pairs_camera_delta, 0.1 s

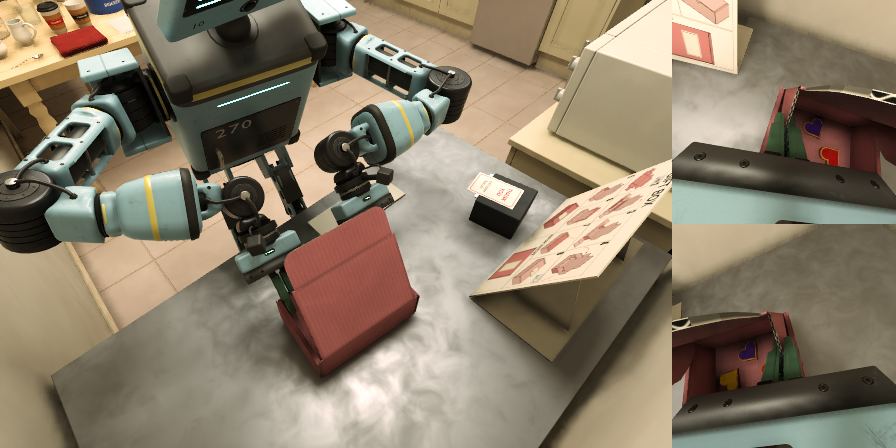R -75 143 684, 42 90 13, -86 44 -28, 2. L 95 48 755, 46 88 15, -77 47 -43, 2. Base. Camera 1555, -3 -64 -77

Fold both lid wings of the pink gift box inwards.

R: position x=-3 y=+1 z=+5 rotation rx=-1.9 ry=+0.7 rz=-1.5 grip=+1 | L: position x=+1 y=+0 z=+6 rotation rx=-1.3 ry=+1.6 rz=-1.1 grip=+1 | base forward=+0 left=+0 turn_left=+0.0
